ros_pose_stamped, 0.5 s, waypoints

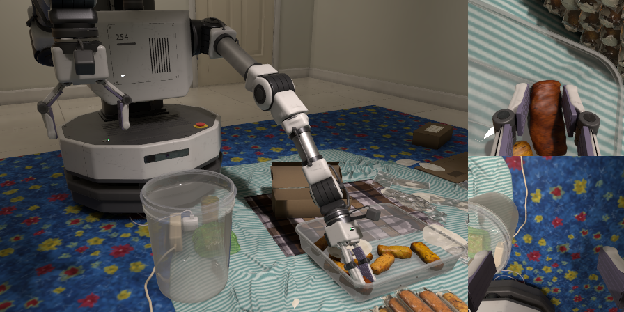R 678 -248 434, 0 0 -100, 0 -100 0, 96. L 801 284 41, 73 -5 -68, 17 -95 25, 33. Camera 1297 -309 611, -83 43 -35, 46 89 0
right_pose: {position: {x: 0.6775, y: -0.2479, z: 0.4343}, orientation: {x: -1.000, y: 0.000, z: -0.001, w: 0.001}}
right_gripper: {position: 0.0960}
left_pose: {position: {x: 0.8012, y: 0.2836, z: 0.0409}, orientation: {x: 0.906, y: 0.131, z: 0.393, w: 0.083}}
left_gripper: {position: 0.0332}

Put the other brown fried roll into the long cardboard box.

right_pose: {position: {x: 0.6775, y: -0.2479, z: 0.4344}, orientation: {x: -1.000, y: 0.000, z: -0.001, w: 0.001}}
left_pose: {position: {x: 0.7493, y: 0.3012, z: 0.1095}, orientation: {x: 0.912, y: 0.197, z: 0.347, w: 0.097}}
left_gripper: {position: 0.0321}
